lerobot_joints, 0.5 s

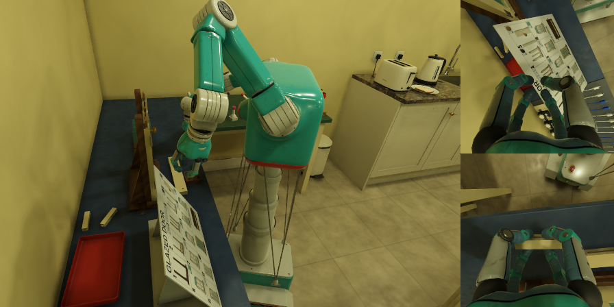R joints 50 47 -67 100 64 -81 -1, 421 -226 815, 0 0 -100, 48 88 -1, 22, tips 0 -17 121, 18 0 122, 0 18 122, -18 0 122. L joints 141 16 117 135 -112 -72 -76, 274 441 1139, 30 -15 -94, -81 -56 -16, 19, tips 0 16 123, 17 0 123, 0 -16 123, -17 0 123. Torso joints 496. Base. Camera 123 1025 1585, 5 -84 -55, -99 -11 7
{"right_j1.pos": 49.6, "right_j2.pos": 46.9, "right_j3.pos": -66.5, "right_j4.pos": 99.6, "right_j5.pos": 64.0, "right_j6.pos": -80.8, "right_j7.pos": -0.7, "right_grip.pos": 17, "right_thumb_x.pos": 0.0, "right_thumb_y.pos": -17.3, "right_thumb_z.pos": 121.4, "right_index_x.pos": 18.0, "right_index_y.pos": 0.0, "right_index_z.pos": 122.0, "right_middle_x.pos": 0.0, "right_middle_y.pos": 18.2, "right_middle_z.pos": 122.3, "right_ring_x.pos": -18.4, "right_ring_y.pos": 0.0, "right_ring_z.pos": 121.9, "left_j1.pos": 141.4, "left_j2.pos": 15.9, "left_j3.pos": 117.4, "left_j4.pos": 135.3, "left_j5.pos": -111.6, "left_j6.pos": -72.0, "left_j7.pos": -76.4, "left_grip.pos": 15, "left_thumb_x.pos": 0.0, "left_thumb_y.pos": 16.4, "left_thumb_z.pos": 122.9, "left_index_x.pos": 16.7, "left_index_y.pos": 0.0, "left_index_z.pos": 123.1, "left_middle_x.pos": 0.0, "left_middle_y.pos": -16.4, "left_middle_z.pos": 122.9, "left_ring_x.pos": -16.9, "left_ring_y.pos": 0.0, "left_ring_z.pos": 123.0, "t1.pos": 495.8, "forward.pos": 0.0, "left.pos": 0.0, "turn_left.pos": 0.0}

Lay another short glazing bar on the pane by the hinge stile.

{"right_j1.pos": 49.4, "right_j2.pos": 48.1, "right_j3.pos": -65.7, "right_j4.pos": 101.7, "right_j5.pos": 64.0, "right_j6.pos": -80.5, "right_j7.pos": 0.0, "right_grip.pos": 6, "right_thumb_x.pos": 0.0, "right_thumb_y.pos": -3.7, "right_thumb_z.pos": 114.3, "right_index_x.pos": -4.3, "right_index_y.pos": 0.0, "right_index_z.pos": 109.3, "right_middle_x.pos": 0.0, "right_middle_y.pos": -4.8, "right_middle_z.pos": 109.4, "right_ring_x.pos": 2.4, "right_ring_y.pos": 0.0, "right_ring_z.pos": 110.9, "left_j1.pos": 141.5, "left_j2.pos": 15.9, "left_j3.pos": 117.4, "left_j4.pos": 135.4, "left_j5.pos": -111.6, "left_j6.pos": -72.0, "left_j7.pos": -76.4, "left_grip.pos": 15, "left_thumb_x.pos": 0.0, "left_thumb_y.pos": 16.1, "left_thumb_z.pos": 122.8, "left_index_x.pos": 17.6, "left_index_y.pos": 0.0, "left_index_z.pos": 123.1, "left_middle_x.pos": 0.0, "left_middle_y.pos": -17.1, "left_middle_z.pos": 123.4, "left_ring_x.pos": -17.0, "left_ring_y.pos": 0.0, "left_ring_z.pos": 123.0, "t1.pos": 495.7, "forward.pos": 0.1, "left.pos": 0.0, "turn_left.pos": 0.0}
